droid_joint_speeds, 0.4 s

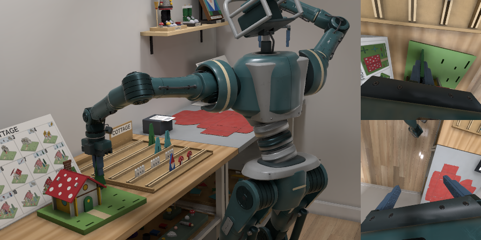R joints 149 59 -112 98 -57 115 -105, 360 -329 1257, 1 0 -100, 58 82 0, 110. L joints 56 107 -82 102 -85 65 -75, 253 577 887, -1 0 -100, -93 -36 1, 6. Torso joints 407. Base. Camera -1316 1148 1510, 83 -49 -26, -51 -86 -3

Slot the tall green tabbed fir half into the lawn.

[0.00, 0.01, 0.00, 0.01, 0.00, 0.00, 0.00, 0.00, 0.00, 0.01, 0.01, 0.01, 0.00, 0.01, 0.01, 0.81, 0.000, 0.000, 0.000, 0.000]
